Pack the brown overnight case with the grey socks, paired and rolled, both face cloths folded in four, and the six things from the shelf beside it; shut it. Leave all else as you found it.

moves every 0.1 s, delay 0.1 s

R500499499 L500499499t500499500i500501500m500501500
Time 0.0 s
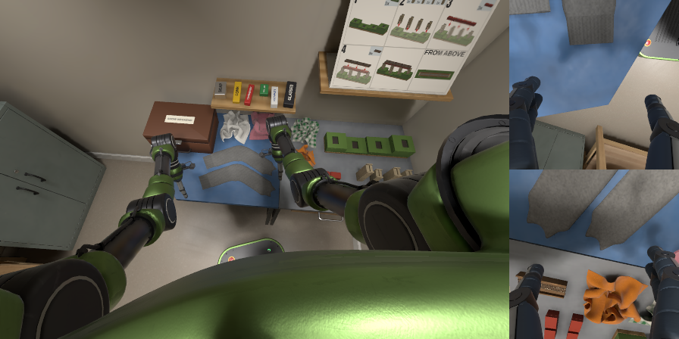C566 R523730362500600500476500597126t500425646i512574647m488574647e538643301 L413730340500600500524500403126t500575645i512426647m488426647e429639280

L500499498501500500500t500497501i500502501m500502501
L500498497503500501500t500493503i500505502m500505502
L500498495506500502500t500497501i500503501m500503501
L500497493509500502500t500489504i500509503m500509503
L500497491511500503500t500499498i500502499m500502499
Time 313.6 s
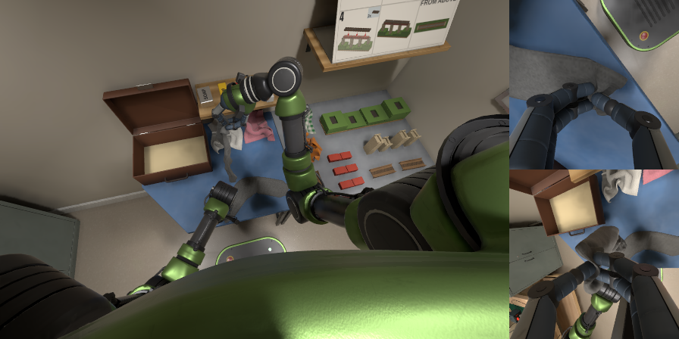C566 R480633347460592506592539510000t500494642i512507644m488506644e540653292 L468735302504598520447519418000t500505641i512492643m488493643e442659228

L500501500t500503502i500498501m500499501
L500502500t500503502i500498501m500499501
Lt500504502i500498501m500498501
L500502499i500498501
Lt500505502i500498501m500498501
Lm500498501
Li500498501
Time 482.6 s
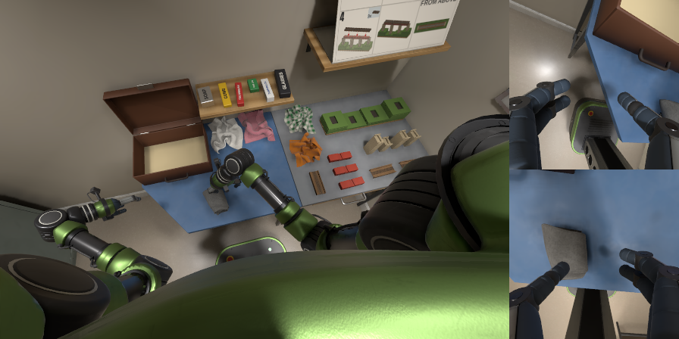C566 R473707324497599512591498542063t500460646i512540647m488540647e550659263 L377709305515591539587469539060t500539645i512462647m488462646e431658241

R537496517503501501500t500501500i500499500m500500499
R538497517503501501500i500499500m500499500
R537498517503500500500
R532498515
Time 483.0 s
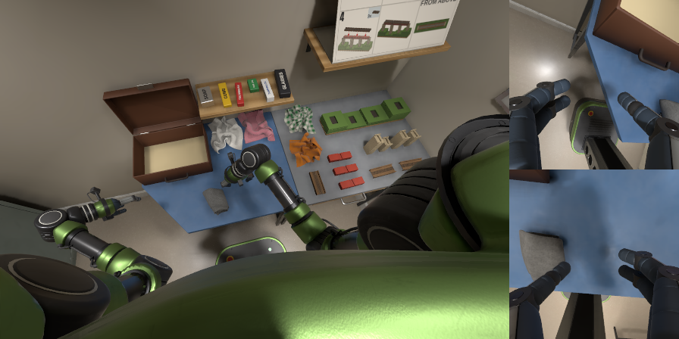C566 R485706330496599515591498541061t500461646i512539647m488539646e554659259 L376709305515591539587469539060t500539645i512462647m488462646e431658241

R525499511502500500500
R515499507
hold
hold
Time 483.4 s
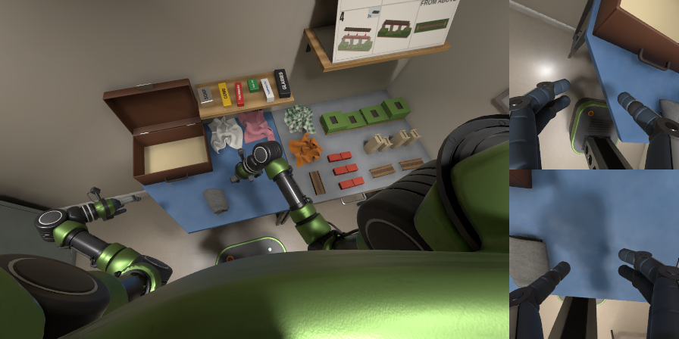C566 R493706334495598517591497541061t500461646i512538647m488538647e555659257 L376709305515591539587469539060t500539645i512462647m488462646e431658241

hold
R503498501500502500500t500501500i500499500m500499500 L507499500499500501500t500501500i500499500m500499500
R506497504500504500500 L514499501t500503500i500497500m500497500
R510495508500507501500t500504500i500497500m500497500 L524499502498500502500
R512493510500509502500t500502500m500498500 L531499503498500502500t500504500i500496500m500496500
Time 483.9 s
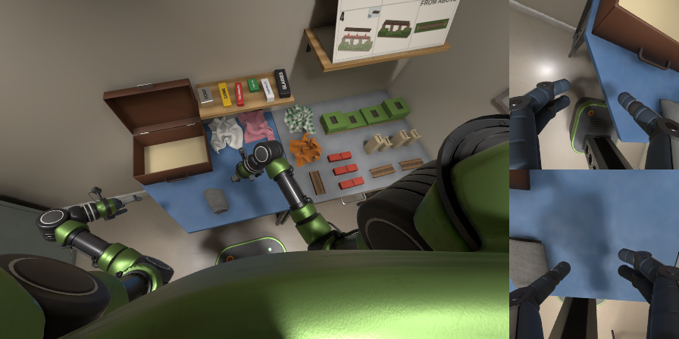C566 R494706335496598517592497539060t500461646i512538647m488538647e555659257 L378709305514591538587470539062t500540645i512461647m488461646e433658240

R514492512500510502500t500504500i500497500m500497500 L538500503497499502500
R514491513501511502500t500501500 L541500503497499503500t500504500i500496500m500496500
R514491514501511502500t500504500i500497500m500497500 L542501504496499503500
R513491514501512502500t500501500i500499500m500499500 L542501504497500503500t500504500i500496500m500496500
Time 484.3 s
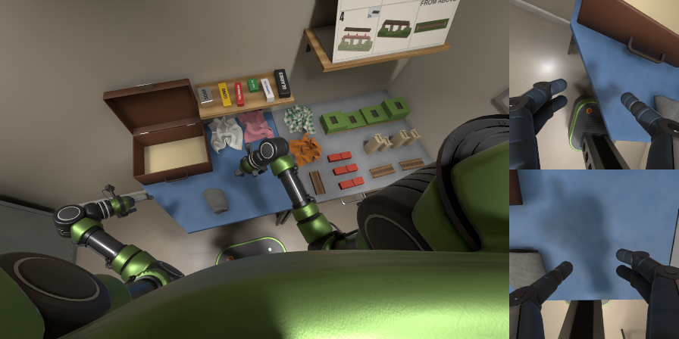C566 R498703339496598517596499529054t500464646i512535647m488535647e554659257 L389709307511593535588474541069t500544645i512458647m488458646e442659236

R513492514500512502500i500499500m500499500 L542501504497500502500t500503500i500496500m500496500
R512492514500512502500t500501500m500499500 L542501504497500502500t500504500i500496500m500496500
R511492514500511503500i500499500 L542502504496499503500t500504500i500496500m500496500
R510492513501511503500 L542502504497499503500t500504500i500496500m500496500
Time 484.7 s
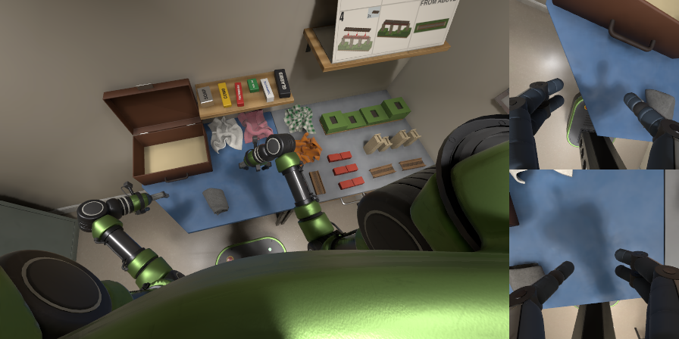C566 R502701344496598518599502515051t500466646i512534647m488534647e554659257 L403710308508595531588479542077t500548645i512453647m488453647e451659230

R509492513501512502500t500504499i500497499m500497499 L542502503497500503500t500504500i500496500m500496500
R508492513501512502500t500502500i500497500m500497500 L541502504497500502500t500504500i500496500m500496500
R507492513501512502500t500503500 L541503504496500502500i500496500m500496500
R506493512500512502500t500501500i500497500m500498500 L541503504496499502500t500504500i500496500m500496500
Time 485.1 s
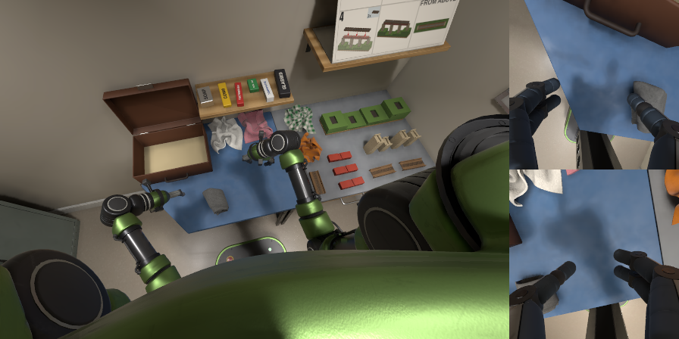C566 R505698349495598519600505501046t500469645i512532646m488532646e553659258 L418711310504596526589484543086t500552645i512449647m488449647e456657222

R505494512500512502500t500503500m500498500 L543504504496499502500
R505494512500511502500t500501500i500497500m500497500 L546504504495500502500t500504500i500496500m500496500
R505494512500511502500t500503500 L548506505494500501500
R505494512500511502500t500501500i500498500m500497500 L549508505494500501500t500504500i500496500m500496500
